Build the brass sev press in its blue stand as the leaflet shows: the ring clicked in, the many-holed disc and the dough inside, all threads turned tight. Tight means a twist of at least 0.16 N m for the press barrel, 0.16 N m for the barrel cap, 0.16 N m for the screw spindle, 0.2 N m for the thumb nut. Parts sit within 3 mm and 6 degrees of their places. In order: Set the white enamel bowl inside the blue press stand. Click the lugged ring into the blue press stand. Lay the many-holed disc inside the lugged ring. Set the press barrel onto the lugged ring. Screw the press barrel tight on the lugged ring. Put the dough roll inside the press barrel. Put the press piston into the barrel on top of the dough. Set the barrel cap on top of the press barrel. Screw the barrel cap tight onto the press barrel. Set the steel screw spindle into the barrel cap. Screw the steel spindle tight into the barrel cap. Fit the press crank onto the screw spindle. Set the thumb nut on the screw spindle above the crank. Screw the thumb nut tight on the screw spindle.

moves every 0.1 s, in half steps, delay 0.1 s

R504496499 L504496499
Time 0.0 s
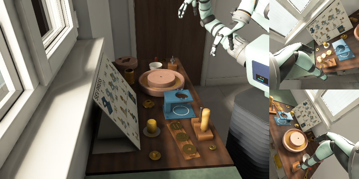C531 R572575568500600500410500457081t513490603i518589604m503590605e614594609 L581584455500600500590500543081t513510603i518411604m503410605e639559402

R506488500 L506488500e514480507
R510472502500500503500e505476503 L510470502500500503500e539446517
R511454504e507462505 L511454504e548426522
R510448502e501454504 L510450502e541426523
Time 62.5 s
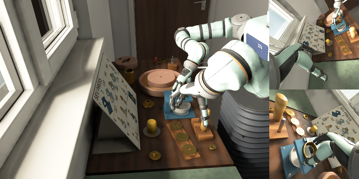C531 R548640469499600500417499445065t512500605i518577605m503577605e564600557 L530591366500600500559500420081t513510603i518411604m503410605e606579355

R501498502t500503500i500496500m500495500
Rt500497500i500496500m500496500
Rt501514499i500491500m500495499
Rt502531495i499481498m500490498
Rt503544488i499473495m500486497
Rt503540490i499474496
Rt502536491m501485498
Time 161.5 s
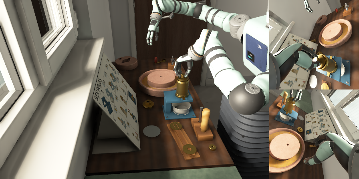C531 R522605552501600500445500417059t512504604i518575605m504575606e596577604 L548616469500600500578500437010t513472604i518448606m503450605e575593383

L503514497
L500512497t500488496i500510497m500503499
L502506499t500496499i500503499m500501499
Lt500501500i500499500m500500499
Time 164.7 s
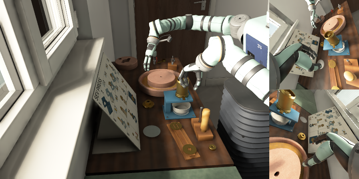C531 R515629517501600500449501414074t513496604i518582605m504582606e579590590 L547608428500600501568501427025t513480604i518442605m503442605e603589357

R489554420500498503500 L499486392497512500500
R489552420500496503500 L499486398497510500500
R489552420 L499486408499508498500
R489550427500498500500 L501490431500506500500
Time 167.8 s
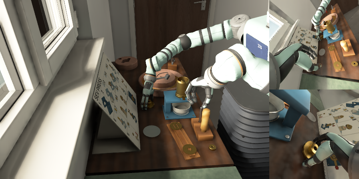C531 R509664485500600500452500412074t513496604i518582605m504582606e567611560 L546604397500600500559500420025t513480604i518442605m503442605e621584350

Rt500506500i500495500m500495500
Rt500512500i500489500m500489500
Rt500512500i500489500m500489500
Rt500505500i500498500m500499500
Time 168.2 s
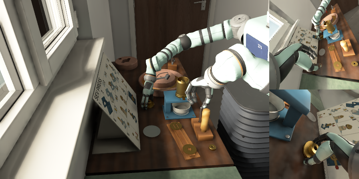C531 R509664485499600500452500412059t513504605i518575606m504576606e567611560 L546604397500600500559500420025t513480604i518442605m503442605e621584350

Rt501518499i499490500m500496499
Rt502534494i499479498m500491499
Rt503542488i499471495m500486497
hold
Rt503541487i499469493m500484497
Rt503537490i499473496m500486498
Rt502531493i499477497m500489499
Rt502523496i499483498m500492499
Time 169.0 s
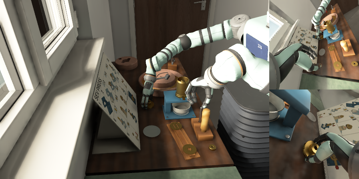C531 R509664485500600500452500412053t513508605i518573605m503573605e567611560 L546604397500600500559500420025t513480604i518442605m503442605e621584350

Rt501516498i500488499m500494499
Rt501512499i500491500m500496500
Rt501509500i500493500m500497500
Rt501510500i500492500
Rt501517498i499488499m500495499
Rt502528495i499481498m500491499
Rt503539489i499473495m500487497
R503486500t503538490
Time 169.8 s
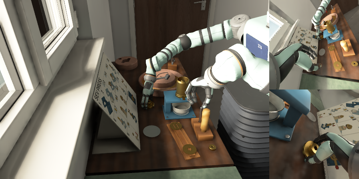C531 R509664485499600500452500412053t513507605i518573605m503573605e567611560 L546604397500600500559500420025t513480604i518442605m503442605e621584350

R503468500t503536491i500475496m501487498
R501440502t502531493i500478497m501489499
R503414503t501526495i499482498m501491499
R504398502t501519497i499486499m500494499
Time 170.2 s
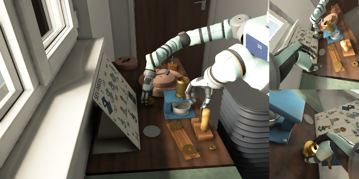C531 R509656485499600500452500412053t513508605i519573605m504572605e567608561 L546604397500600500559500420025t513480604i518442605m503442605e621584350

R506392500t501514499i499490500m500495500
R509400498500498500500t501511499i500492500m500496500
R516414494m500497500
R522434494499490498500t501515499i499489499m500495499
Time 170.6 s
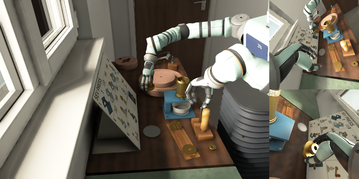C531 R510635484499600500453500412054t513506604i518573605m503573606e565596563 L546604397500600500559500420025t513480604i518442605m503442605e621584350

R524454495499474498500t501523497i499484499m500492499
R526466493500466500500t502531494i499479497m500490498
R529472491502464499500
R531474489502464499500
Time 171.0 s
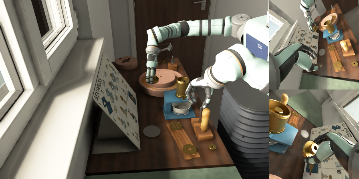C531 R515626482499600500470500405053t513507604i518572605m503572605e564592563 L546604397500600500559500420025t513480604i518442605m503442605e621584350

R535476488500464500500t502529495i499481498
R538476488500464500500t502526496i500483499m501492499
R538476488500464500500t501523497i500485499m501493499
R538478488499464498500t501520497i500487499m501494499
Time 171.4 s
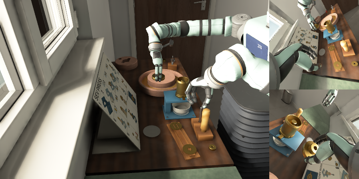C531 R523621479499600500498500400053t513507605i518572605m503572605e563591561 L546604397500600500559500420025t513480604i518442605m503442605e621584350

R538478488499464498500t501519498i499488499m500495499
R538476488500464500500t501518498
R536476487500464500500t501519498i499487499
R538478488502464499500t501520498i499486499m500494499
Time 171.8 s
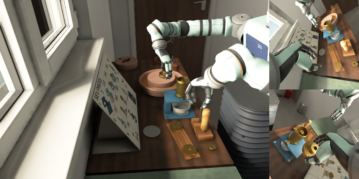C531 R530617476499600500525500403054t513507604i518573605m503572605e562590557 L546604397500600500559500420025t513480604i518442605m503442605e621584350

R538478488502464499500t502524497i499484499m501493499
R538476488500464500500t502527496i499482498m501492499
R538476488500464500500t502528495i500481498m501491499
R538478488500464500500m500491499
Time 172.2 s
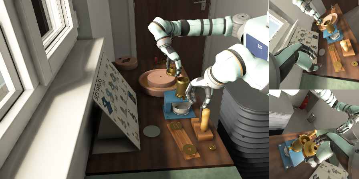C531 R538613473499600500551500414053t513507605i517573605m504572605e561588552 L546604397500600500559500420025t513480604i518442605m503442605e621584350

R538478488500464500500
R536482487500466500500
R533492490500468500500t502526496i499482498
R526506493502478499500t502524496i499484498m500492499
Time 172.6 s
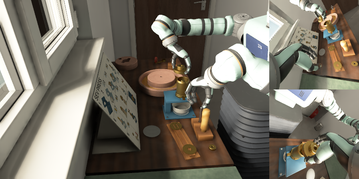C531 R546610470499600500572500430053t513507605i518573605m503572605e561585546 L546604397500600500559500420025t513480604i518442605m503442605e621584350

R511520498502490499500t501522497i499485499m500493499
R504522502t501520497i499486499
R503510503t501519498i499487499m501494499
hold
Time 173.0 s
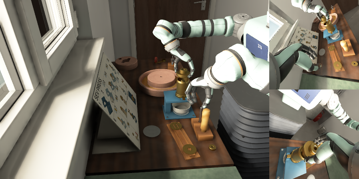C531 R548614469500600501577501436053t513507604i518573605m503572605e561587543 L546605397500600500559500420025t513480604i518442605m503442605e621584350

Rt501519498
hold
Rt502525496i499483498m500492499
Rt502527495i499482498
Rt502528495i499481498m500491499
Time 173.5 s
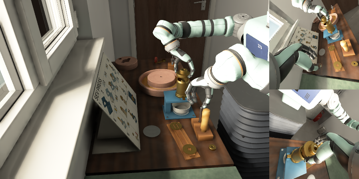C531 R548614469500600501577501436053t513507604i517572605m504572605e561588543 L546604397500600500559500420025t513480604i518442605m503442605e621584350

hold
Rt502526496i500482498m500492499
Rt502524497i500484499
R503502503t501521497i500486499m500494499
R503510503497500500500t501519498i499487499
R503514503t501518498m501495499
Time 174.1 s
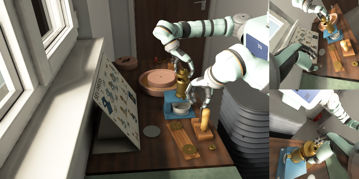C531 R548614469500600501577501436053t513507605i518573605m503572605e561588544 L546604397500600500559500420025t513480604i518442605m503442605e621584350

R503514503
R503510503t501519498
R504508502t502525496i500483498m500492499
R504506502t502527495i500482498m500491499
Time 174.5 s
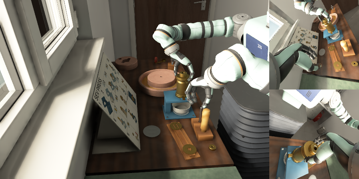C531 R548618469500600499577500436054t513507604i517573605m504572605e561591544 L546604397500600500559500420025t513480604i518442605m503442605e621584350

Rt502528495i499481498
Rt502527495
Rt502526496i499482498m500492499
Rt502523497i500484499m500493499
R501498502500516500500t501520497i500486499
R501498502500540500500t501519498i500487499m501494499
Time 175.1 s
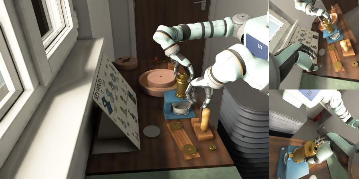C531 R548619469500600500577500436053t513507604i518573605m503572605e561592544 L546604397500600500559500420025t513480604i518442605m503442605e621584350

R503498503500566500500t501518498i499488499m501495499
R503498503500586500500
R503498503499598498500
R503498503497600500500t502521497i499485499m500493499
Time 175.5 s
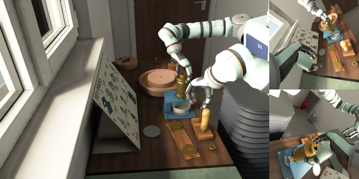C531 R548619469500600501540501408054t512507604i518573605m504573605e562593554 L546604397500600500559500420025t513480604i518442605m503442605e621584350

R503498503498600501500t502523497i499484499m500492499
R504496502500600500500t503524497i499483499
R504496502499602498500
R503496500497602500500
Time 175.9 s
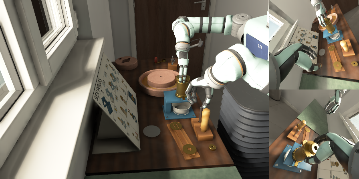C531 R548619469500600501466501406053t512507604i518573605m504573605e564585563 L546604397500600500560500420025t513480604i518442605m503442605e621584350

R503498500498602501500
R503496500501602502500
R503496500501600502500t503525496
R503496500501600502500i499483498
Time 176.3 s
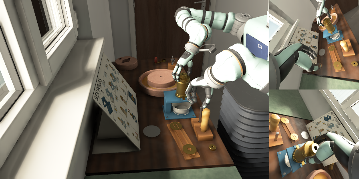C531 R548619469501600499410500457053t512507604i518573605m504572605e563570554 L546604398500600500559500420025t513480604i518442605m503442605e621584350

R503496500503598500500m500492499
R503496500503594500500
R503496500501572502500t502512499i500491500m500496500
R501496502501534502500t500499500i501500500m501500500
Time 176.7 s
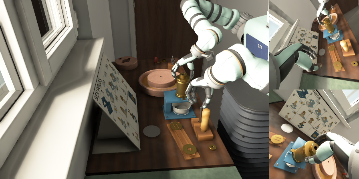C531 R548620469501600499404501528053t512507604i517573605m503572605e567553534 L546604397500600500559500420025t513480604i518442605m503442605e621584350

Ri500501500m500501500
Rt501499500i500501500m500501500
Rt501499500i500502500m500502500
Rt501498500i500503500m500503500
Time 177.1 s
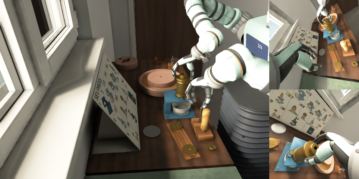C531 R548619469500600499409500542057t511505604i518574605m503574605e569550530 L546604398500600500559500420025t513480604i518442605m503442605e621584350

R501496502500486500500t501494500i500505500m500505500
R501498502500462500500t501496500i500503500m500502500e480532538
R503498503500436500500t500498500i499500500
R504498505500414500500i500499500
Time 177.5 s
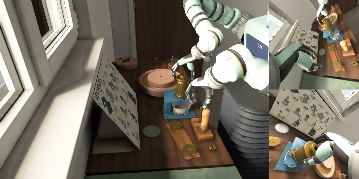C531 R548619468500600500404500529066t512500604i518579605m503578605e567553533 L546604397500600500560500420025t513480604i518442605m503442605e621584350

R503498503498402501500i500499500
R501498504498400501500
R501498504498400501500
R500498503499398498500e502584570
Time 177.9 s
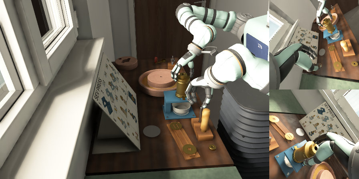C531 R548619469500600500408500461065t512500604i518578605m503578605e563569552 L546604398500600500560500420025t513480604i518442605m503442605e621584350

R501498502499398498500
R501498502497398500500
R500496503497400500500
R500496503497400500500
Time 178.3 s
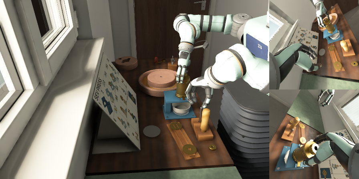C531 R548620469500600501461501408065t512500604i518578605m503578605e564584563 L546604397500600500560500420025t513480604i518442605m503442605e621584350

R503496500499400498500e491544460
R503498500500400500500
R503498500500402500500t500506500i500495500m500495500
R501496502500406500500
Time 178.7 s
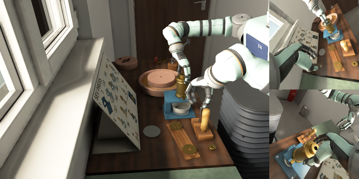C531 R548620469500600500534500406065t512500604i518578605m503578605e562592556 L546604397500600500560500420025t513480604i518442605m503442605e621584350

R503496500500430500500t500506500i500495500m500495500
R504496502500466500500t501508500i500495500m500498499
R503496503500506500500t501518499i500489500m500496499 L503496503
R503496503501538502500t501523498i500486500m500494500
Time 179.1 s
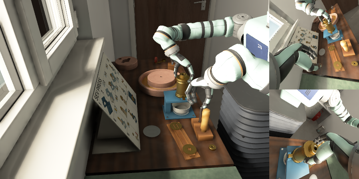C531 R548619469501600499576499435056t513505604i518574605m503573605e561591545 L546605397500600500559500420025t513480604i518442605m503442605e621584350

R504498505501564502500t501519499i499488500m500495500
R503498503500586500500t501518498i499488499m500493499
R504498502500598500500t502516498i499489499m500494499
R504498502500600500500t502515498
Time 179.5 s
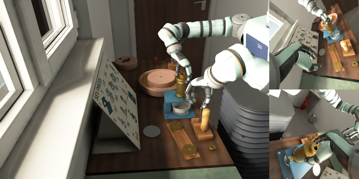C531 R548619469500600500540500408054t512507605i518573606m503573605e562592555 L546604397500600500559500420025t513480604i518442605m503442605e621584350

R501498502497600500500t502514499i500491500m500495500
R501496502497600500500t502512500i500493500m500496500e504456517
R504496502500600500500t502509500i500495500m500498500
R503498500500600500500t502507500i499496500
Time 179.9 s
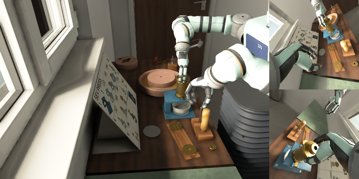C531 R548620469500600500466500406054t512506604i518573605m503572605e564583564 L546604397500600500559500420025t513480604i518442605m503442605e621584350

R503498500500602500500
R503496500500602500500t502509500i500494500
R503496500500600500500t502510500m501497500
R503498500501600502500t502511500
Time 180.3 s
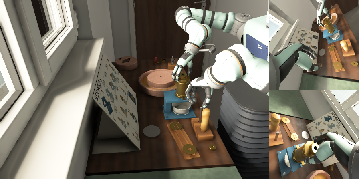C531 R548620469501600499411501455055t512506604i517573605m503573605e563569554 L546604397500600500559500420025t513480604i518442605m503442605e621584350

R503496500501600502500
R503496500501594502500i499493500
R502496499501570502500t501505500i500497500m500498500
R500496500503534500500t500499500i500499500m500499500
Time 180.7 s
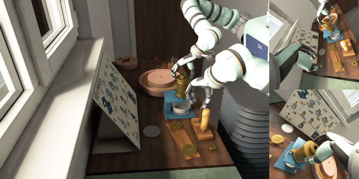C531 R548620469500600499404501527055t512506604i518573605m504573605e567553534 L546604397500600500559500420025t513480604i518442605m503442605e620584350

R501496502i500501500m500501500
Rt501498500i500502500m500501500
Rt501498500i500502500m500502500
Rt501497500i500503500m500503500
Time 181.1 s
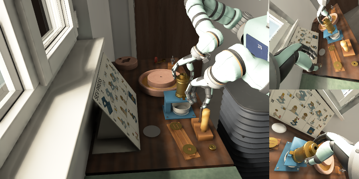C531 R548620469500600500409500541058t511504604i518575605m503574605e569550529 L546604397500600500559500420025t513480604i518442605m503442605e620584350

Rt501497500m500503500
hold
Rt501499500
hold
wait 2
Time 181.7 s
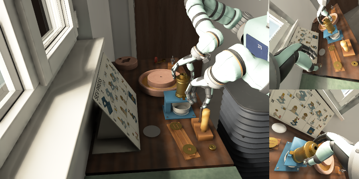C531 R548620468500600500409500541064t512501604i518577605m503577605e569550529 L546604397500600500559500420025t513480604i518442605m503442605e621584350

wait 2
R503498503498474501500e484526530
R503498503498444501500
R501498504500422500500
R501498504500410500500
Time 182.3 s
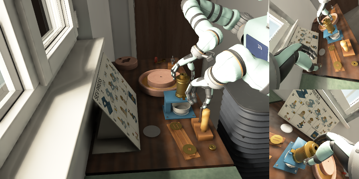C531 R548620468500600500401500514064t512501604i518577605m503577605e567554536 L546605397500600500559500420025t513480604i518442605m503442605e620584350

R503498503499402498500
R503496503497400500500
R503498503498400501500
R501498502498398501500
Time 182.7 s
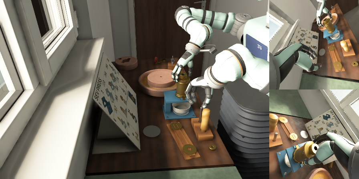C531 R548620469500600500417500444064t512501604i518577605m503577605e563571555 L546604397500600500560500420025t513480604i518442605m503442605e621584350

R501498502497398500500
R500498503499400498500
R500498503499402498500e498554491
R501496502497400500500
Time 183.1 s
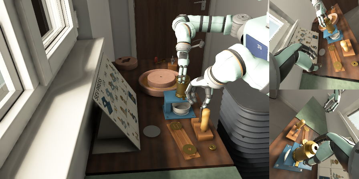C531 R548620469500600501479501402064t512501604i518577605m503577605e564584564 L546604397500600500560500420025t513480604i518442605m503442605e621584350

R503498500497400500500
R503498500500400500500t500503500i500497500m500497500
R503498500500404500500t500506500i500494500m500495500
R503496500500416500500m500495500
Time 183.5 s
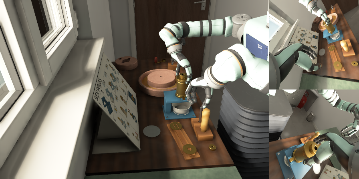C531 R548620469500600499552500414061t512502604i518576605m503576605e562591555 L546604397500600500560500420025t513480604i518442605m503442605e621584350

R501496502500448500500t500505500m500499500
R503496503501486502500t501515499i500490500m500496499
R503496503501524502500t501525497i499484499m500493499
R503496503500552500500
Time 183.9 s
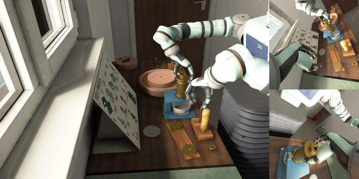C531 R548620469500600499573500432055t513506604i518573605m503573605e561590546 L546605397500600500559500420025t513480604i518442605m503442605e621584350

R503496503500576500500t501521498m500492499
R504498502500594500500t501516499i499488500m501494500
R503498500500600500500t501512500i500491500m501496500
R501498502499600498500t501510500i500493500e510470545
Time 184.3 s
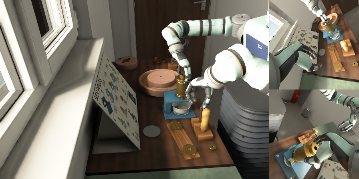C531 R548620469500600500521500402054t512506604i518573605m503572605e562590557 L546604397500600500559500420025t513480604i518442605m503442605e621584350

R503498503499600498500t501509500m500497500
R504498502500600500500t502512500i499492500
R504498502500600500500t502515499i499490500m500495500e500446484
R503498500500600500500m500495499
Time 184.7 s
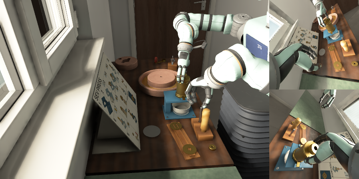C531 R548620469500600500449500414054t512506605i518573605m503573605e564580563 L546604397500600500560500420025t513480604i518442605m503442605e621584350

R503498500500602500500t503516498i499488499m500494499
R503498500500602500500
R503496500501600502500
R503496500501600502500t503514500i499490500m501496500
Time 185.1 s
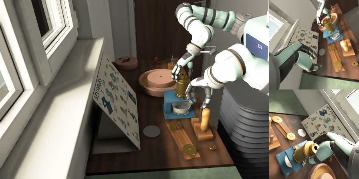C531 R548620469501600499404501473054t512506604i518572605m503572605e564567552 L546605397500600500559500420025t513480604i518442605m503442605e621584350

R503496500503596500500t502511500i499492500m501497500
R503496500503586500500t502507500i500495500m500498500
R501496502501554502500t501502500i500498500m500499500
Rt500499500i500499500m499500500
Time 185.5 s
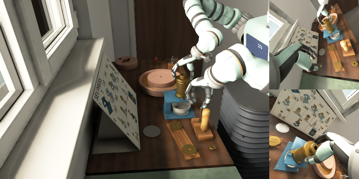C531 R548620469500600499407500537055t512506604i518573605m503573605e568551532 L546604397500600500559500420025t513480604i518442605m503442605e621584350

Rt500499500i500501500m500501500
Rt500498500i500502500m500502500
Rt501498500i500502500m500503500
Rt501496500i500504500m500504500
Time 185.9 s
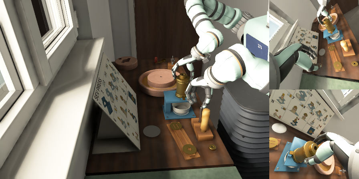C531 R548620469500600499408500540059t511503604i518575605m503574605e569550530 L546604397500600500559500420025t513480604i518442605m503442605e620584350

Ri500503500
Rt500498500
Rm501500500
R503496503500496500500t501500500
R504496502500474500500
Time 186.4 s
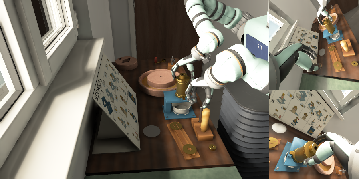C531 R548620469500600499408500540065t512500604i518578605m503578605e569550530 L546604397500600500560500420025t513480604i518442605m503442605e621584350

R503498500500448500500e475542554
R501498504500424500500t500501500
R501498504500408500500
R501498504498402501500
